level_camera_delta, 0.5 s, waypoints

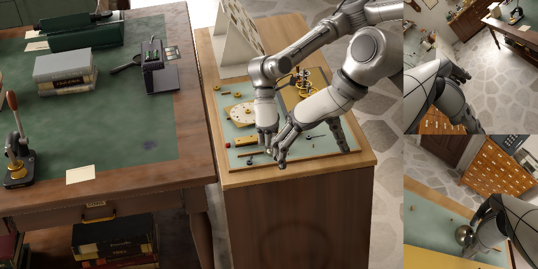R 70 1138 1409, -1 100 0, -8 0 -100, 12, tips 16 31 122, 18 71 123, 7 47 80, -11 44 71. L 118 738 890, 0 100 0, 100 0 10, 104, tips 9 10 133, 25 -112 135, 6 -113 135, -11 -113 131. Base. Camera 1172, -8 60 79, 99 13 0

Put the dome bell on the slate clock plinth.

R500500500500500500493t501506500i500496500m500500500r500500500 L500500500 B500500500
